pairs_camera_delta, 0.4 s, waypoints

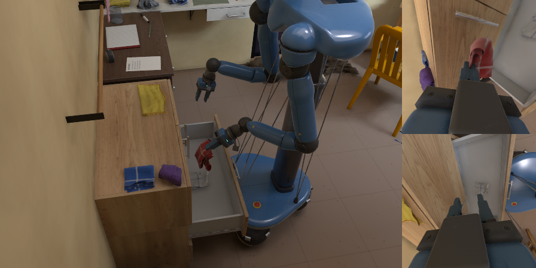R 1 -197 2076, -28 72 64, 94 8 32, 40. L 36 69 1870, -80 51 31, 57 50 65, 3. Base. Camera 2124, 1 -71 -71

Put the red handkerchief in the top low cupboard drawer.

R: position x=-1 y=+71 z=+71 | L: position x=-1 y=+71 z=+71 rotation rx=+0.0 ry=+0.1 rz=+0.0 grip=-3 | base forward=+0 left=+0 turn_left=+0.0
